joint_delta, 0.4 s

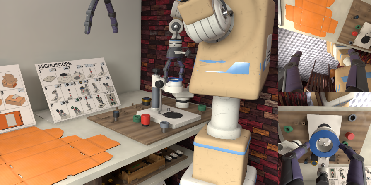R joints 124 19 -115 133 -60 14 131, 277 -169 212, 0 -1 -100, 35 94 -1, 79, tips 0 -49 146, 0 46 147. L joints 159 24 -136 97 -79 57 -127, 351 291 438, 0 0 -100, 0 -100 0, 126, tips 0 75 146, 0 -74 147. Torso joints 530. Base. Camera -170 1021 452, 45 -86 -24, -88 -47 1

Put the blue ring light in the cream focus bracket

R484495493499501480500485t500518499i500475497
